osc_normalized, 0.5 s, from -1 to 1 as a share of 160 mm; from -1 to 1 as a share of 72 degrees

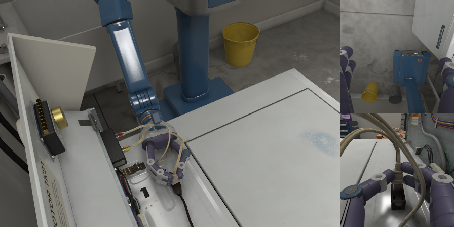R 743 -507 46, 99 -10 -10, -9 -99 9, 10, tips 0 -12 144, 12 13 146, -12 16 146. L 665 226 199, 1 0 -100, 0 -100 0, 126, tips 0 75 145, 12 -74 147, -12 -74 147. Camera 1080 -624 628, -64 24 -73, 43 90 -9

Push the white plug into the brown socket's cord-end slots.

[0.009, 0.000, 0.049, -0.011, -0.001, -0.015, 1.00, 0.000, 0.000, 0.000, 0.000, 0.000, 0.000, 0.000, 0.000, 0.000, 0.000, 0.000, 0.000, 0.000, 0.000, 0.000, -1.00, 0.000, 0.000, 0.000, 0.000, 0.000, 0.000, 0.000, 0.000, 0.000]
